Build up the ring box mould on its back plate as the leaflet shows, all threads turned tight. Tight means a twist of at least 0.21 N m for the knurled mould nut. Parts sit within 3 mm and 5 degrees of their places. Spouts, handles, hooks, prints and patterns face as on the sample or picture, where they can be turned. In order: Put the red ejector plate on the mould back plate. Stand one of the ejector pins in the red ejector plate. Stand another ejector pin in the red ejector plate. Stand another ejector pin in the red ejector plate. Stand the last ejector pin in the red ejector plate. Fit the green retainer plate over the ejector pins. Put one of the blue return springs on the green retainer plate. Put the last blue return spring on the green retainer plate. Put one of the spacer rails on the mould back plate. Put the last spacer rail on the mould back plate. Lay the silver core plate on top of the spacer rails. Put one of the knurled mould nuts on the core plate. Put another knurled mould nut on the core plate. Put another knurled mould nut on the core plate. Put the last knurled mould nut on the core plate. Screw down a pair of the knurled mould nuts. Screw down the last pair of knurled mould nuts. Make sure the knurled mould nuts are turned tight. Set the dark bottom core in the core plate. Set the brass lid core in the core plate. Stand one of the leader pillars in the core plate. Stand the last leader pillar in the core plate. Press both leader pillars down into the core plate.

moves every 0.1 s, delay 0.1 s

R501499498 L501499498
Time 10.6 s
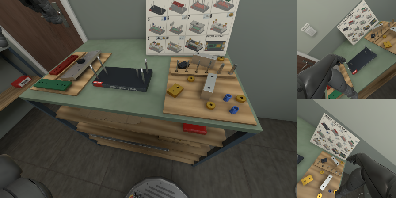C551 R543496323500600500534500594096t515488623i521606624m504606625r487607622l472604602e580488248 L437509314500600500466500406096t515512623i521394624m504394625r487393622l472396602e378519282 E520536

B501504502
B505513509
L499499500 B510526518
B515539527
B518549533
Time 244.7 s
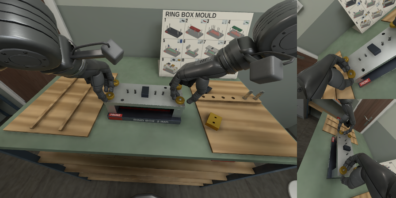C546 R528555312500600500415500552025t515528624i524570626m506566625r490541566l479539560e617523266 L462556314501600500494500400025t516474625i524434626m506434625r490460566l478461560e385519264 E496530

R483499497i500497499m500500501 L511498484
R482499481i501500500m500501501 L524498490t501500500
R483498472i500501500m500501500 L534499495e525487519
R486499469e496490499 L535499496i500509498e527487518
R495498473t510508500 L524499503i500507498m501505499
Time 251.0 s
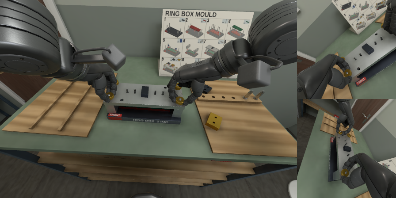C546 R524556307500600500423500564018t514530624i524563625m506564625r490541557l478541552e616519266 L467556311500600500479500402018t517468624i524435626m505435625r490459557l478459552e386518265 E496530

R500498500501517500500r499501499 L501499499500518500500t501465483i497521492r499498499
R501498500501517500500i497482493r500501499e494488499 L501499499500517500500
R501498499500513500500 L500499499500513500500
R501498499500509500500 L500498499501509500500t499465483i497519493
R501498499500507500500t509535483 L500498499500507500500
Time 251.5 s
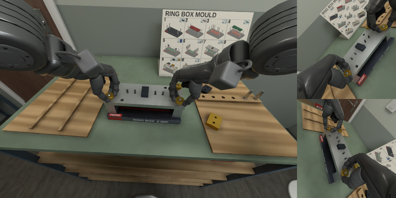C546 R524556308500600500441500581018t513530624i525562625m508565625r490543556l478542551e614515265 L467556311500600500456500410017t519468624i524436625m505435625r490457556l478458551e383522264 E496530

R501498499500506499500 L500499499500506499500t497466483
R501498499500506499500 L500499499500506499500
R500498499500506500500 L500498499500506500500
R500498499500506500500 L501498499500506500500t495466484
R501498499500506500500 L501498499500506500500
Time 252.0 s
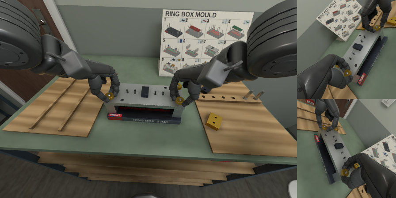C546 R524556308500600500450500586018t514530624i525562625m508565625r490543556l478542551e613513266 L467556311500600500448500415017t519467624i524436625m504435625r490457556l478458551e382524263 E496530

R501498499500506500500 L500499499500506500500
R500499499500499500500t510535484i495482493m498482492 L500499499500498500500
hold
Lt494466483i498518493
R500499499500500500500
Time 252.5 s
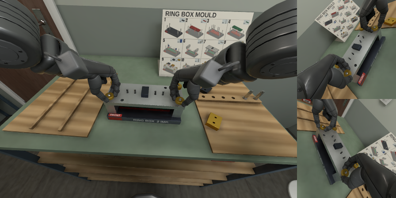C546 R524556308500600500450500587019t515530624i524563625m507565625r490543556l478542551e613513266 L467556311501600500448500415017t518468624i524437625m504435625r490457556l478458551e382525263 E496530

hold
R501499499500502500500 L500499500500503500500
R502498499500506500500 L500499500501508501500t495466483i496516494m501518492
R502498500500509500500 L500499500501512501500
R502498500500510500500 L500499500500514500500
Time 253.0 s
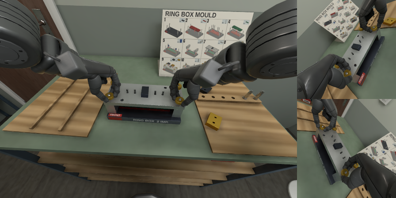C546 R524556308500600500453500588019t515530624i523564626m507565625r490543556l478542551e612513266 L468556311500600500443500418017t517468624i525437625m505434625r490457556l478458551e381526264 E496530

R502498499500509500500 L500498500500513500500
R502498499500506499500
hold
Lt494465483
hold
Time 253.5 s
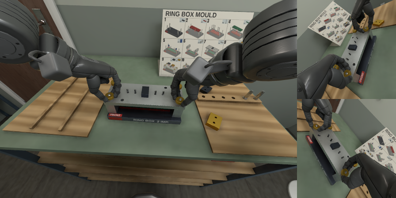C546 R524556308500600500462500592019t515530624i524564626m507565625r490543556l478542551e611511267 L468556311500600500433500426017t517468624i524437625m505434625r490457556l478458551e381527264 E496530

R502498500500502500500 L500499500500501500500
R502498500500505500500 L500499500500504500500
R502498499500508500500 L500498500500508500500
R502498499500507500500 L500498500500507500500t493465483
hold
hold
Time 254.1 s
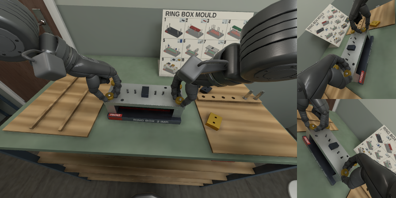C546 R524556308500600500468500595019t515530624i524564626m507565625r490543556l478542551e610510267 L468556311500600500428500431017t517468624i524437625m505434625r490457556l478458551e381528264 E496530

R501499499500500500500 L501499499500500500500
Rt510535484i497480492
hold
Lt492465483i497515495
R500499499500500500500 L500499499500500500500
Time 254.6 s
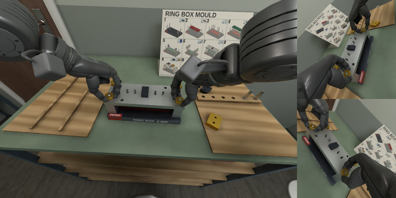C546 R524556308499600500467500595019t515530624i524563625m507565625r490543556l478542551e610510267 L468556311500600500428500430017t516468624i524438625m505434625r490457556l478458551e381528264 E496530

hold
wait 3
Rt506521493i498489496m499490496 Lt495480492i499508497m500511496
Rt501502500i500499500m500499500 Lt499498500i500501500m500501500
Rt500499500i500501500m500501500 Lt500501500i500499500m500499500
Rt500499500i500502500m500501500 Lt500501500i500499500m500498500
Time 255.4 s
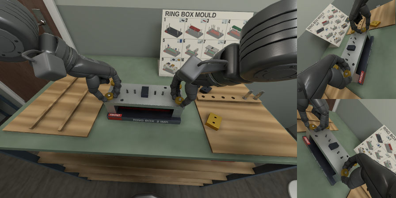C546 R524556308499600500467500594022t515528624i525564626m507566625r490543556l478542551e610510267 L468556311500600500429500430020t516470625i524436625m505433625r490457556l478458551e381528264 E496530

Rt501499500i499502500m500502500 Lt499501500i500498500m500498500
Rt501498500i499502500m500502500 Lt499502500i500498500m500498500
Rt501493500i499506500m500507500r500498502l500499501 Lt499509499i500493500m501493500r500501502l500501502
Rt500494500i500507500m500506500r500498506l501498505 Lt499509499i500493500m501494500r500502506l500501503
Rt500496500i500504500m500503500r500500505l500499504 Lt499505500i500493500m501497500r500501504l501503504
Rm499499500r500499504l500499503 Li500497500r500503504l501501505
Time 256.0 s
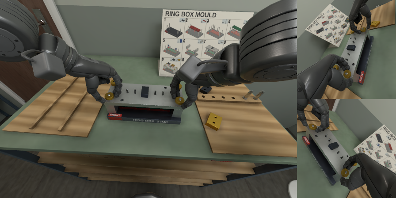C546 R524556308499600500467500595035t515522624i524572626m507573625r490541559l478540554e610510267 L467556311500600500428500430036t515479624i524429625m506426625r490459559l478460554e381528264 E496530

R501494500500501500500i500499500r500500502l500500502 L500493500500501500500t500499500r500502504
R502483501500502499500t500501500r500500502 L499482503501502500500i500501500l500500503
R503477506500499499500r500500502l501500502 L498475506501499500500i500502500m500501500
R503480512500493500500r500500502 L496478509500491500500m500502500r500500502l500500502
R504488516500488500500r500500502l500500502 L496486512500484500500l501500501
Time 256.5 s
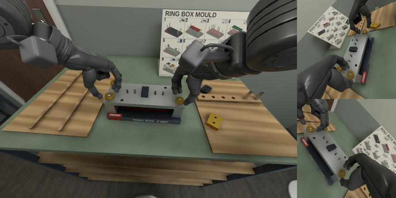C546 R524550309500600500467500594034t515522624i524572626m506571625r490541563l478540557e610509267 L467549313500600500429500430035t515478624i524428625m506427625r490461564l478461558e382525264 E496530

R504494516500484500500r500500502 L497492513500481500500r500499501
R503497515501481500500 L496495512500479500500r500499501
R504500516501480501500e506513502 L495496513500479500500e508487501
R504501517500480501500l501499501 L495497513501479500500
R504501518500481500500r500500501 L496498513501479500500
